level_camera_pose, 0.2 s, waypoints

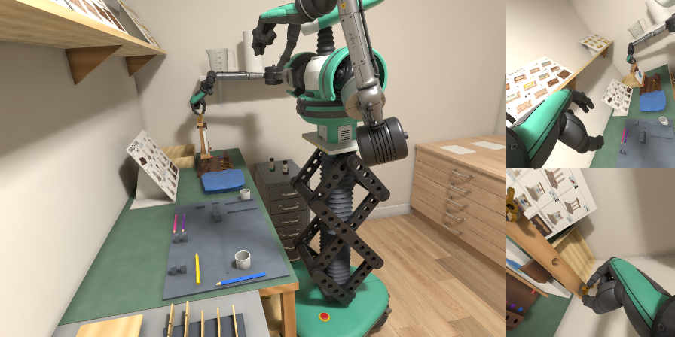R -323 245 1675, 2 89 45, -99 9 -12, 7, tips 14 31 124, 15 62 125, 6 44 75, -10 40 66, -21 39 60. L 43 -11 758, -37 87 33, 63 50 -59, 57, tips 15 -11 124, 23 -83 126, 6 -82 126, -10 -40 66, -21 -39 59. Base. Camera 1315, -3 34 94, 100 8 0
R419561669502589545401509488007t500500500i500500500m500500500r500500500l500500500 L511497439463587533563550441057t500500500i500500500m500500500r500500500l500500500 B500500500

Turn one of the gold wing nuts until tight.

R419561669518595524407509535006t501501500i500500501r499500500 L511497440463587533563550441058t500499500i501500500
